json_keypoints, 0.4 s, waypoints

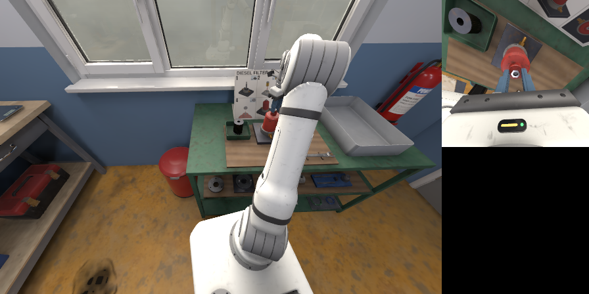R 558 -293 196, 1 0 -100, 36 -93 1, 25. Camera -1 132 640, 63 -16 -76, -24 -97 0
{"arm": {"points": [557.2, -292.4, 316.4, 549.7, -271.6, 196.3, 566.2, -314.0, 196.5]}}

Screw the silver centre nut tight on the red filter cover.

{"arm": {"points": [557.6, -292.3, 316.8, 535.9, -287.6, 196.7, 580.2, -297.7, 196.9]}}
